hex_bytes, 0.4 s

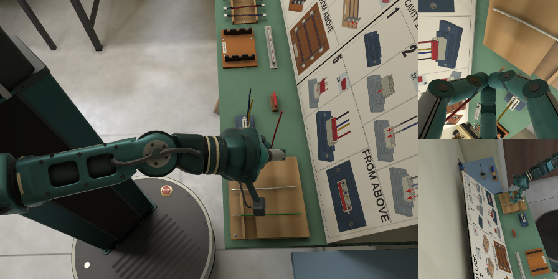R 86 540 256, 55 74 38, -83 46 31, 2, tips 0 -8 153, 8 4 152, -9 5 153. Base. Camera 1409, -5 88 47, 100 5 0

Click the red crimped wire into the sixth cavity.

6D59198097065376C3FFF800800800800800800800800800800800800
